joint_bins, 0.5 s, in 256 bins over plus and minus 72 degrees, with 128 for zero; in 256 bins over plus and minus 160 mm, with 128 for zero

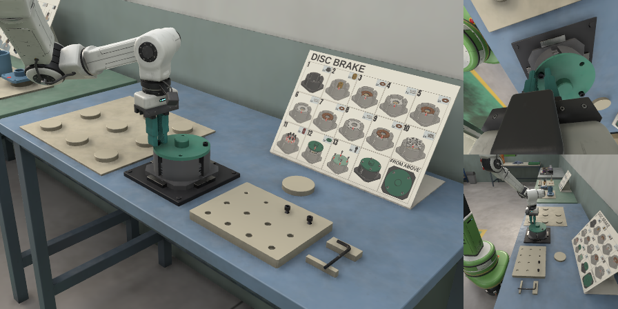R joints -56 45 99 125 -47 -109 -150, 607 -112 98, 0 0 -100, 100 -8 0, 18. Torso joints 565. Base. Camera -156 -1061 641, 66 61 -43, 69 -73 3

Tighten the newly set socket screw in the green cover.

130 132 130 127 125 132 141 0 128 128 128 128
